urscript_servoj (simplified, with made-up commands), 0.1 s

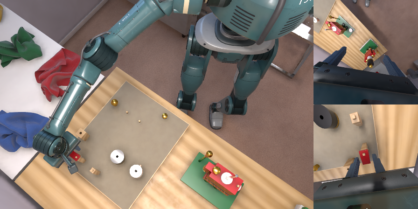R joints 41 48 -25 45 53 -85 102, 480 -561 856, -1 2 -100, 86 -51 -2, 38. L joints 138 24 -125 65 -47 99 -150, 513 205 1315, 0 0 -100, 0 100 0, 110. Torso joints 478. Base. Camera 586 -240 1767, -34 -4 -94, -10 99 0
right: servoj([0.7239, 0.8380, -0.4402, 0.7914, 0.9219, -1.4902, 1.7762])
right: rq_move(166)
left: servoj([2.4119, 0.4227, -2.1900, 1.1344, -0.8195, 1.7319, -2.6106])
left: rq_move(0)
set_torso([0.478])
set_base([0.000, 0.000, 0.0000])

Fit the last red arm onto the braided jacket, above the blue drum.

right: servoj([0.7226, 0.8390, -0.4397, 0.7929, 0.9226, -1.4908, 1.7768])
right: rq_move(227)
